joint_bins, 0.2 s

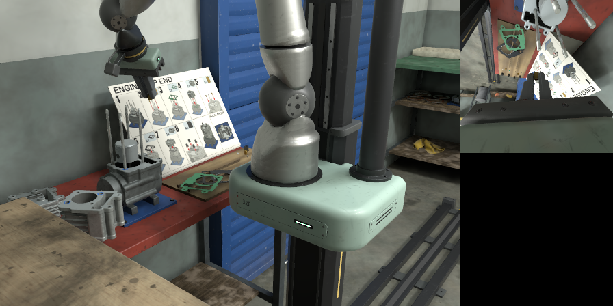R joints 33 4 -29 128 -35 57 -64, 111 -357 1029, -46 -21 -86, 41 -91 0, 9. Torso joints 501. Base. Camera 806 510 1273, -71 -62 -35, -65 76 -1

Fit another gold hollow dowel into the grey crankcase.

117 125 139 125 127 129 121 0 128 128 128 128
